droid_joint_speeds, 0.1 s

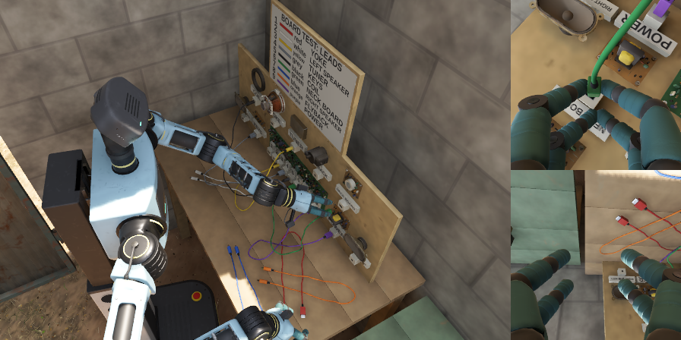R joints 98 112 -110 130 80 -47 -91, 409 -385 206, 54 20 -82, -34 94 0, 50, tips 19 -33 131, 19 33 131, -19 33 131, -19 -33 131. L joints 51 7 -67 89 -5 -72 15, 617 -54 241, 88 -12 -46, -20 79 -58, 7, tips 19 10 130, 19 -13 131, -19 -4 130, -19 7 130. Torso joints 767. Base. Camera 218 -777 1318, 15 65 -75, 97 -22 0

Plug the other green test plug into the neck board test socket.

[0.00, 0.00, 0.00, 0.00, 0.00, 0.00, 0.00, 0.55, 0.000, 0.000, 0.000, 0.000, 0.000, 0.000, 0.000, 0.000, 0.000, 0.000, 0.000, 0.000, -0.30, 0.19, 0.15, 0.14, -0.31, 0.54, 0.54, 1.00, 0.000, -0.025, -0.015, 0.000, 0.040, -0.030, 0.000, 0.035, -0.035, 0.000, -0.034, -0.035, 0.000, 0.000, 0.000, 0.00]
